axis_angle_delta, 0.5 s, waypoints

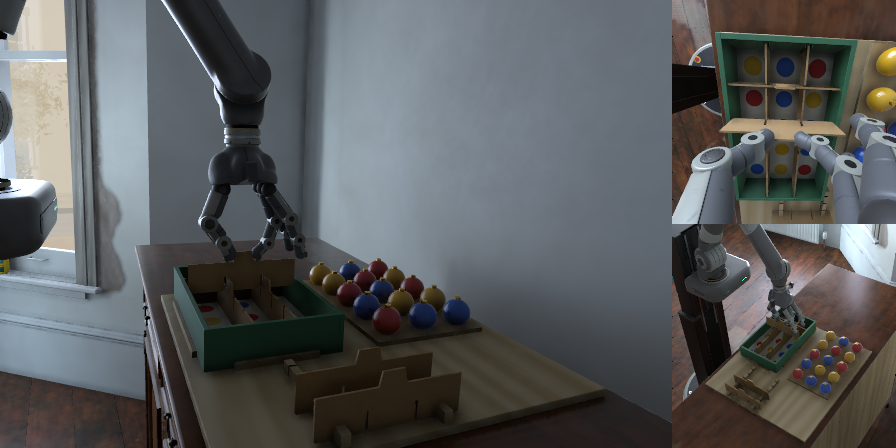R 459 5 1084, 2 -1 -100, 100 0 2, 25, tips 0 -25 175, 30 95 176, 0 23 178, -30 94 176. Base. Camera 261 -821 1277, 40 90 -17, 91 -40 5

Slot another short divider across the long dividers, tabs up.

position: 0.1 0.0 -1.2; rotation: -0.46 0.88 0.12 0.6; gripper: 1.1; thumb: 0.0 0.9 -0.3; index: 0.0 0.0 0.0; middle: 0.0 -1.3 -0.4
base: 0.0 0.0 0.0
